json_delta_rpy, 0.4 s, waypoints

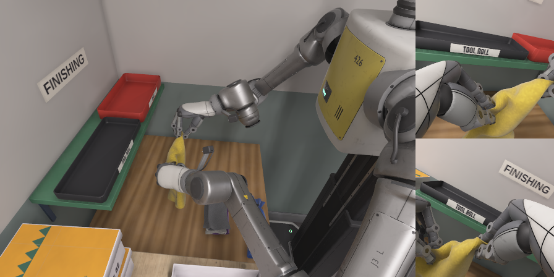R 552 0 371, 37 19 -91, 93 1 38, 0, tips 18 46 135, 25 55 136, 6 50 133, -11 51 131. L 558 79 309, 4 -74 -67, -100 -6 0, 0, tips 17 -40 136, 24 -55 136, 7 -56 137, -11 -51 132. Base. Camera 437 574 885, 3 -75 -66, -100 -8 4

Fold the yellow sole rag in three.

{"right": {"position": {"x": 0.0, "y": 0.1, "z": 0.0}, "rotation": {"roll": 0.0, "pitch": 0.0, "yaw": 0.1}, "thumb": {"thumb_x": 2.6, "thumb_y": 21.0, "thumb_z": -8.7}, "index": {"index_x": -3.3, "index_y": -12.3, "index_z": -4.8}, "middle": {"middle_x": 0.6, "middle_y": -0.9, "middle_z": 0.1}, "ring": {"ring_x": 0.0, "ring_y": 0.3, "ring_z": -0.3}}, "left": {"position": {"x": -1.2, "y": 11.2, "z": 2.3}, "rotation": {"roll": -0.6, "pitch": -0.5, "yaw": -0.3}, "thumb": {"thumb_x": 2.0, "thumb_y": -17.4, "thumb_z": -6.0}, "index": {"index_x": -1.7, "index_y": 11.6, "index_z": -4.5}, "middle": {"middle_x": -1.0, "middle_y": 7.5, "middle_z": -3.5}, "ring": {"ring_x": 0.0, "ring_y": -0.6, "ring_z": -0.1}}, "base": {"forward": 0.1, "left": 0.0, "turn_left": 0.0}}
